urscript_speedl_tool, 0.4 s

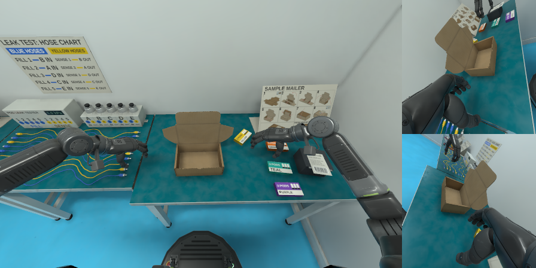R 269 511 366, -10 100 1, -86 -9 50, 80, tips 15 0 124, 21 94 125, 4 94 125, -12 95 122, -27 92 108. L -271 519 324, 1 100 1, -76 1 -65, 68, tips 15 -8 124, 21 -89 126, 4 -92 126, -13 -89 122, -28 -91 109. Base. Head 0 47. Camera 676, 0 74 67, 100 0 0

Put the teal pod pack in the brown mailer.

speedl(in_tool([-0.077, -0.115, 0.028, 0.06, -0.08, 1.17]), a=5) # right
rq_move(43) # right
set_thumb([0.000, 0.000, 0.000]) # right
set_index([0.000, 0.000, 0.000]) # right
set_middle([0.000, 0.000, 0.000]) # right
set_ring([0.000, 0.000, 0.000]) # right
set_little([0.000, 0.000, 0.000]) # right
speedl(in_tool([-0.005, 0.005, 0.001, 0.00, 0.00, -0.02]), a=5) # left
rq_move(75) # left
set_thumb([0.000, 0.009, 0.000]) # left
set_index([0.000, 0.000, 0.000]) # left
set_middle([0.000, 0.004, 0.000]) # left
set_ring([0.000, 0.000, 0.000]) # left
set_little([0.000, 0.000, 0.000]) # left
set_base([0.000, 0.000, 0.000])
set_head([0.00, 0.00])
